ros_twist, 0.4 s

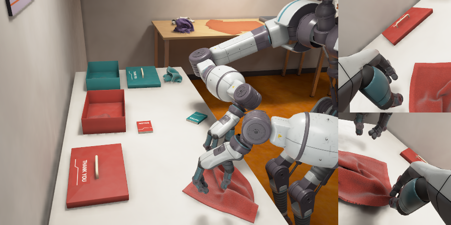R 618 126 66, 7 0 -100, 99 14 7, 0, tips 23 49 152, 30 71 154, 6 68 153. L 742 335 111, -8 3 -100, -95 31 9, 39, tips 22 -28 154, 29 -88 155, 6 -88 154. Base. Camera 1150 1022 789, -30 -83 -47, -94 33 2

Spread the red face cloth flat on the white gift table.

right_twist: {linear: {x: 0.000, y: 0.000, z: 0.000}, angular: {x: 0.00, y: 0.00, z: 0.00}}
right_gripper: {position: 0.000}
right_thumb: {thumb_x: 0.000, thumb_y: 0.000, thumb_z: 0.000}
right_index: {index_x: 0.000, index_y: 0.000, index_z: 0.000}
right_middle: {middle_x: 0.000, middle_y: 0.000, middle_z: 0.000}
left_twist: {linear: {x: 0.018, y: -0.113, z: -0.058}, angular: {x: -0.04, y: -0.13, z: -0.15}}
left_gripper: {position: 0.039}
left_thumb: {thumb_x: 0.000, thumb_y: 0.000, thumb_z: 0.000}
left_index: {index_x: 0.000, index_y: 0.000, index_z: 0.000}
left_middle: {middle_x: 0.000, middle_y: 0.000, middle_z: 0.000}
cmd_vel: {linear: {x: 0.000, y: 0.000}, angular: {z: 0.000}}
